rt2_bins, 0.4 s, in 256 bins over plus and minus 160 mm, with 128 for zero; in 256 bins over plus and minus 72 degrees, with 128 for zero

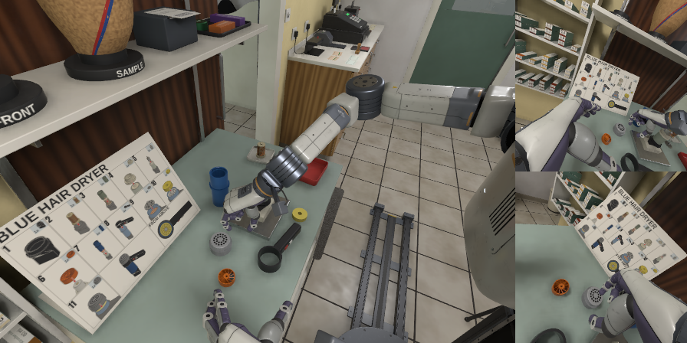R 588 70 122, 1 0 -100, 90 44 1, 25, tips 15 19 124, 15 75 125, 6 43 74, -10 40 66, -21 39 59. L 449 275 234, 30 -82 -49, -94 -34 0, 96, tips 15 12 123, 21 -106 124, 4 -106 125, -13 -107 122, -28 -104 102. Base. Camera 364 458 688, 32 -70 -64, -90 -44 3

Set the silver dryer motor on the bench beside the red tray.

0 133 71 167 128 128 107 187 128 128 128 128 128 128 128 128 128 128 128 128 128 128 128 128 128 128 128 128 128 0 128 128 128 128 128 128 128 128 128 128 128 128 128 128 128 128 128 128
